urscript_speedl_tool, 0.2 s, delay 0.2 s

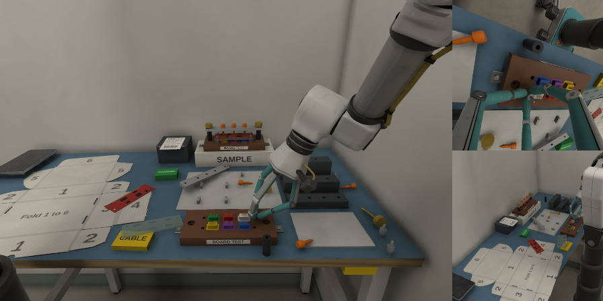R 60 397 505, -40 91 12, -88 -41 22, 8, tips 0 -8 197, 11 4 199, -11 4 199. Base. Camera 435, -2 41 91, 100 4 0

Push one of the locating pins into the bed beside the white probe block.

speedl(in_tool([0.000, 0.019, -0.047, 0.18, 0.01, 0.00]), a=5)
rq_move(243)
set_thumb([0.000, 0.000, 0.000])
set_index([-0.001, 0.005, 0.001])
set_middle([0.000, 0.000, 0.000])
set_base([0.000, 0.000, 0.00])
